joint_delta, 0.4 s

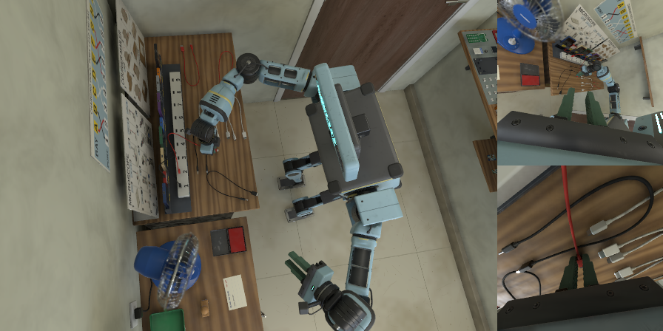R joints 119 31 -96 80 101 -88 -111, 554 -171 14, -20 7 -98, -35 -94 0, 11. L joints 109 66 -15 99 121 -98 -140, 430 345 430, 39 -75 -53, -35 -66 67, 22. Torso joints 355. Base. Camera 669 304 1436, -17 -25 -95, -97 22 11

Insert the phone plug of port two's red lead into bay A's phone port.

R570484506522492476538489 L492503502502501503497500 T502
